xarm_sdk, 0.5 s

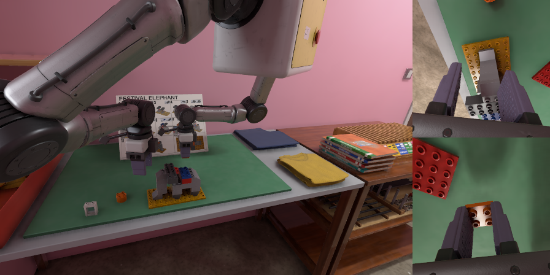R 326 -44 73, 0 0 -100, 71 -70 0, 25. L 275 223 147, 0 0 -100, 51 -86 0, 46. Base. Camera -194 586 486, 51 -77 -38, -83 -56 4
right.set_servo_cartesian([325.8, -44.1, 72.8, -179.9, 0.0, 45.5])
right.set_gripper_position(223)
left.set_servo_cartesian([274.8, 223.4, 147.2, 180.0, 0.1, 30.5])
left.set_gripper_position(412)
base.move(0.0, 0.0, 0.0)

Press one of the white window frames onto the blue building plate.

right.set_servo_cartesian([273.7, 59.8, 139.2, -180.0, -0.1, 48.9])
right.set_gripper_position(0)
left.set_servo_cartesian([314.2, 286.7, 126.0, 179.9, 0.1, -2.2])
